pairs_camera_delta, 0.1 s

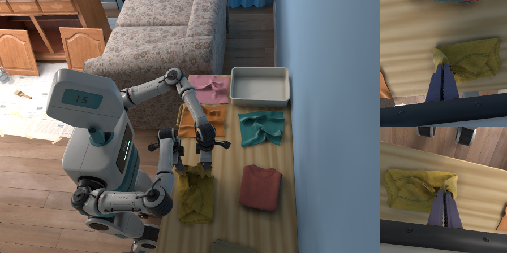R -46 191 1562, 18 60 78, 7 -80 60, 4. L 75 178 1533, 4 60 80, -7 80 -59, 3. Base. Camera 1493, -11 -60 -79

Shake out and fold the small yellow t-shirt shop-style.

R: position x=-1 y=-10 z=+8 rotation rx=-0.2 ry=-1.2 rz=-1.6 grip=-2 | L: position x=+0 y=-14 z=+10 rotation rx=+0.1 ry=-1.5 rz=-1.4 grip=-3 | base forward=+0 left=+0 turn_left=-1.7
